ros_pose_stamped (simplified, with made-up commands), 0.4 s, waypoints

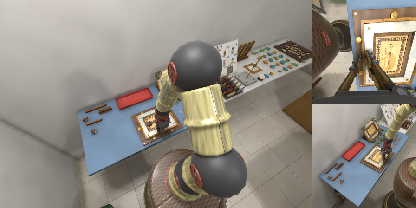R 347 -75 48, 1 0 -100, 100 -9 1, 17. Base. Camera 37 153 899, 50 -30 -81, -52 -86 0
pose: {position: {x: 0.3466, y: -0.0748, z: 0.0480}, orientation: {x: 0.738, y: 0.675, z: 0.001, w: 0.003}}
gripper: {position: 0.0173}
base: {forward: 0.0000, left: 0.0000, turn_left: 0.000}

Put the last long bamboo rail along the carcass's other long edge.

pose: {position: {x: 0.3465, y: -0.0961, z: 0.0704}, orientation: {x: 0.738, y: 0.674, z: -0.001, w: 0.001}}
gripper: {position: 0.0281}
base: {forward: 0.0000, left: 0.0001, turn_left: 0.000}
